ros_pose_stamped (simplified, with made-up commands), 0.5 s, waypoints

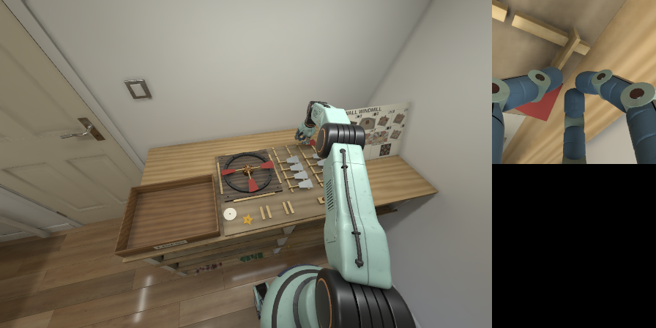R 704 -292 902, 26 -11 -96, 97 2 26, 10, tips 0 -19 146, 9 5 146, -8 5 146. Base. Head -12 50. Camera 45 193 1561, 63 -13 -77, -21 -98 0
pose: {position: {x: 0.7037, y: -0.2917, z: 0.9022}, orientation: {x: 0.699, y: 0.701, z: 0.054, w: 0.131}}
gripper: {position: 0.0100}
thumb: {thumb_x: 0.0000, thumb_y: -0.0194, thumb_z: 0.1461}
index: {index_x: 0.0086, index_y: 0.0052, index_z: 0.1465}
middle: {middle_x: -0.0081, middle_y: 0.0051, middle_z: 0.1462}
base: {forward: 0.0000, left: 0.0000, turn_left: 0.000}
head: {pan: -0.209, tilt: 0.873}

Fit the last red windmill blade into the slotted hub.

pose: {position: {x: 0.7032, y: -0.2921, z: 0.8738}, orientation: {x: 0.698, y: 0.700, z: 0.054, w: 0.140}}
thumb: {thumb_x: 0.0000, thumb_y: -0.0188, thumb_z: 0.1462}
index: {index_x: 0.0087, index_y: 0.0053, index_z: 0.1465}
middle: {middle_x: -0.0081, middle_y: 0.0052, middle_z: 0.1462}
base: {forward: -0.0002, left: -0.0001, turn_left: 0.000}
